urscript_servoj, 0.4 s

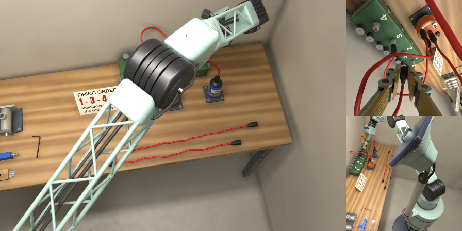R joints -11 63 59 35 80 69, 906 360 263, -38 50 -78, -91 -37 20, 19. Torso joints 258. Base. Camera 406 -202 1438, 23 29 -93, 77 -63 0
servoj([-0.1886, 1.1038, 1.0281, 0.6053, 1.3904, 1.2067])
rq_move(228)
set_torso([0.258])
set_base([0.000, 0.000, 0.0000])

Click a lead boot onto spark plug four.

servoj([-0.1587, 1.2733, 0.7812, 0.6459, 1.4350, 1.0292])
rq_move(255)
set_base([0.000, 0.000, 0.0004])
